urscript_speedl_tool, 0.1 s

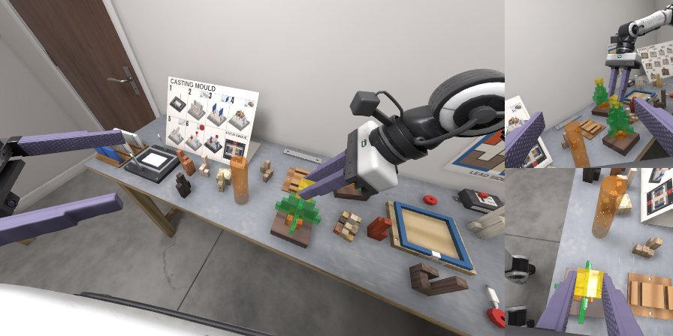R 128 310 237, -46 86 20, 40 0 92, 35. L -205 175 173, 90 14 42, 42 5 -91, 128. Base. Camera 516, 0 72 69, 100 0 0

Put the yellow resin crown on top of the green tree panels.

speedl(in_tool([0.000, 0.000, 0.000, 0.00, 0.00, 0.00]), a=5) # right
rq_move(140) # right
speedl(in_tool([0.000, 0.000, 0.000, 0.00, 0.00, 0.00]), a=5) # left
rq_move(0) # left
set_base([0.000, 0.000, 0.00])
